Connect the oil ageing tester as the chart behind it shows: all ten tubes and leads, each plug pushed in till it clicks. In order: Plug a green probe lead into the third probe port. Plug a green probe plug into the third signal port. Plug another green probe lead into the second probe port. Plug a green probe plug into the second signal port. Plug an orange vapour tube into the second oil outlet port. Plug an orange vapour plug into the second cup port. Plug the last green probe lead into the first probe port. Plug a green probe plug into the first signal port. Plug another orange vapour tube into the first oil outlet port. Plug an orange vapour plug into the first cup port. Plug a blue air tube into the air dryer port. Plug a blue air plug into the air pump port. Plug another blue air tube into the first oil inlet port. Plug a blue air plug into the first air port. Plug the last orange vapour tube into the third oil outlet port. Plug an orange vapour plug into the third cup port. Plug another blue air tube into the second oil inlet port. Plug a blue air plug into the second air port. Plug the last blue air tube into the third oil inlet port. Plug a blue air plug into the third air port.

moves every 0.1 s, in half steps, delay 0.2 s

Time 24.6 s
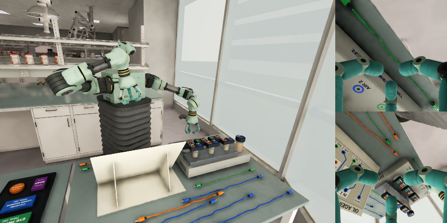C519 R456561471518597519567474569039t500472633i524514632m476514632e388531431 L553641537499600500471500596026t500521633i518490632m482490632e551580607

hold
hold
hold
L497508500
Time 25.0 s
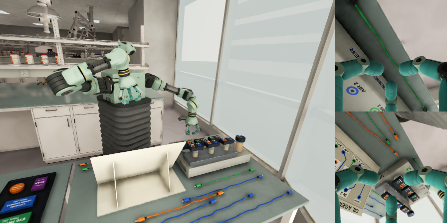C519 R456561471518597519567474569039t500472633i524514632m476514632e388531431 L552642537499600500465500594026t500521633i518490632m482490632e550582607

L500522500
L502548497501500498500
L506566495
L505578496
L504576498
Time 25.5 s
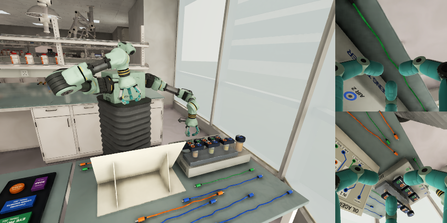C519 R456561471518597519567474569039t500472633i524514632m476514632e388531431 L553648536500600500465499594026t500521633i518490632m482490633e549585606

L500562500
L499546502
L499528502498500499500
L499518502
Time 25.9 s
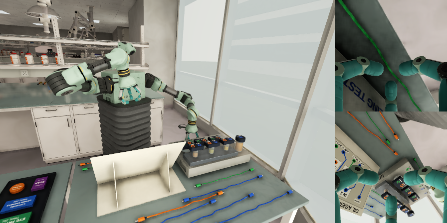C519 R456561471518597519567474569039t500472633i524514632m476514632e388531431 L554659536500600501465499594026t500521633i518490632m482490633e547591605

hold
hold
hold
L497500500t500495500i497502500m503502500
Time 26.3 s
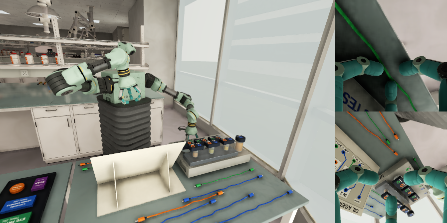C519 R456561471518597519567474569039t500472633i524514632m476514632e388531431 L554662536500600500465500594025t500521633i518490632m482490632e546592605

Li496502500m504502500
L497502500t500495500i496502500m504502500
Lt500496500i495502500m501499500
Lt500496500i499500499
L498502503t500496500
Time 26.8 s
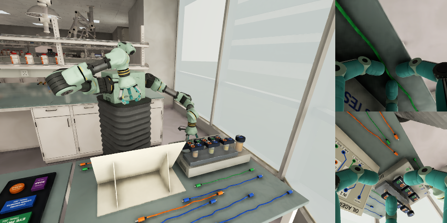C519 R456561471518597519567474569039t500472633i524514632m476514632e388531431 L554662535500600500465500594020t500515633i517491633m482491633e546592605

Lt500496500
Lt500496500m501499500
Lt500496500
Lt500496500
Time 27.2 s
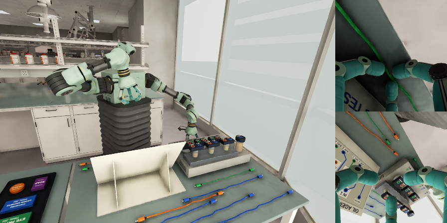C519 R456561471518597519567474569039t500472633i524514632m476514632e388531431 L554662536500600500465500594017t500510633i517491633m482491632e546592605

Lt500495500
Lt500495500
Lt500495500
Lt500498499i496501499m504501499
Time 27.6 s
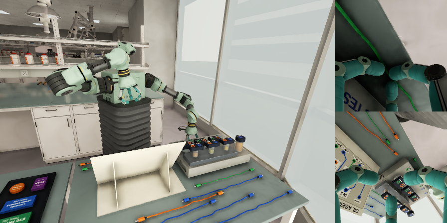C519 R456561471518597519567474569039t500472633i524514632m476514632e388531431 L554662536500600500465500594013t500503633i517491633m482491632e546592605

Lt500494495i488506494m511506494
Lt500498500i495502500m505502500
Lt500519501i503498501m499499501
Lt500521502i507496502m494496503
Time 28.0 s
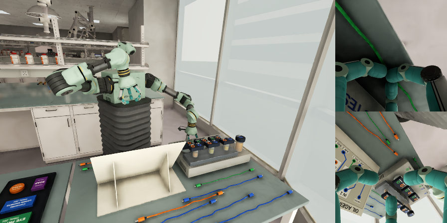C519 R456561471518597519567474569039t500472633i524514632m476514632e388531431 L554662536500600500465500594002t500500631i511494631m488493631e546592605

Lt500520501i508495502m493495502
Lt500508500i507496502m493496502
Lt500502500i507497502m494496502
Li505497502m494497502
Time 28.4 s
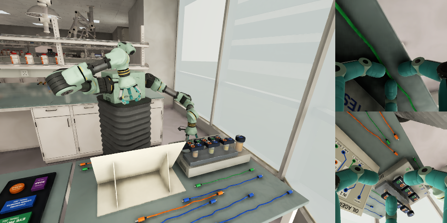C519 R456561471518597519567474569039t500472633i524514632m476514632e388531431 L553662536500600500465500594026t500522632i518489632m483490631e546592605

Li500500501
Li498501499
L499498502i497502499m497498503
L499494502m497499503
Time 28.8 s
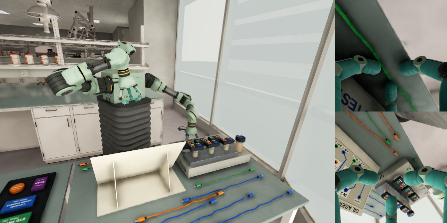C519 R456561471518597519567474569039t500472633i524514632m476514632e388531431 L553662536500600500465500594028t500521632i520489633m481489632e546592605

L500486503
L500476503500502500500m498499503
L500464503
L499452502m502501499
L499438502m503502498
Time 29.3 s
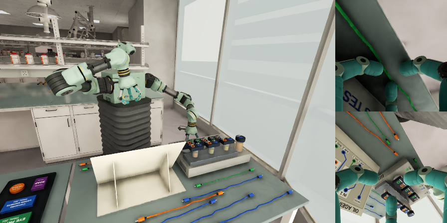C519 R456561471518597519567474569039t500472633i524514632m476514632e388531431 L554660536500600500465500594029t500521632i518490632m479488635e547591606

L499424502
L499420502
L497430500
L497452500
